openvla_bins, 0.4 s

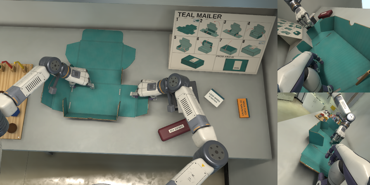R 16 25 1403, -20 32 93, -98 -13 -16, 30, tips 15 15 107, 16 76 107, 6 43 74, -10 40 66, -22 39 60. L -259 -26 1462, 0 34 94, -100 -6 2, 47, tips 15 -4 123, 15 -89 124, 6 -44 74, -10 -40 66, -21 -39 60. Base. Camera 2201, 0 -34 -94

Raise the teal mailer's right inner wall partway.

144 139 153 128 128 128 74 128 129 127 128 128 128 128 128 128 128 128 128 128 128 128 128 128 128 128 128 128 85 128 128 128 128 128 128 128 128 128 128 128 128 128 128 128 128 128 128
